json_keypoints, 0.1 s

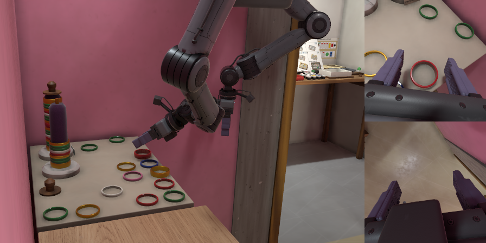R 80 -215 39, 0 0 -100, 0 -100 0, 94. L 346 51 63, 81 -14 -58, -17 -99 0, 72. Base. Camera 28 1309 519, 14 -95 -29, -99 -15 3
{"right": {"points": [79.8, -215.3, 158.8, 79.7, -158.4, 38.8, 79.7, -272.4, 38.9]}, "left": {"points": [249.1, 67.9, 132.0, 338.0, 6.1, 62.8, 353.4, 96.5, 62.7]}, "base": [0.0, 0.0, 0.000]}

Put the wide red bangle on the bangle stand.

{"right": {"points": [79.8, -214.9, 158.8, 79.8, -157.9, 38.8, 79.8, -271.9, 38.8]}, "left": {"points": [248.0, 65.9, 131.8, 336.8, 4.1, 62.5, 352.3, 94.6, 62.5]}, "base": [-0.1, 0.1, 0.000]}
